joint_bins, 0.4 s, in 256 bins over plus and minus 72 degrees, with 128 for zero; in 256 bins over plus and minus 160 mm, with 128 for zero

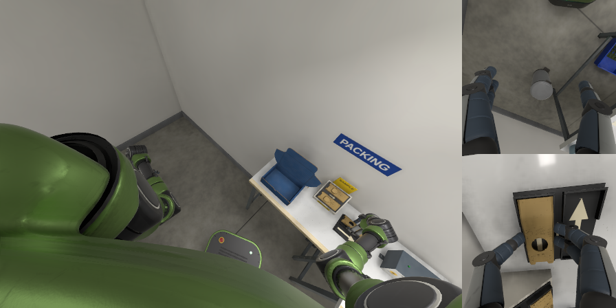R joints 46 14 63 19 -41 151, 455 -575 20, -1 1 -100, -89 46 1, 42, tips 0 -30 145, 12 29 146, -12 29 146. L joints 58 12 79 -36 -111 -65, 255 608 100, 0 0 -100, -100 0 0, 126, tips 0 75 145, 12 -74 147, -12 -74 147. Torso joints 812. Base. Camera 98 25 964, 50 19 -84, 35 -94 0

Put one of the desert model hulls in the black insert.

128 128 129 128 127 129 93 128 119 130 128 136 129 128 136 129 117 106 165 140 127 128 209 128 116 128 128 141 128 128 141 128 128 128 128 128
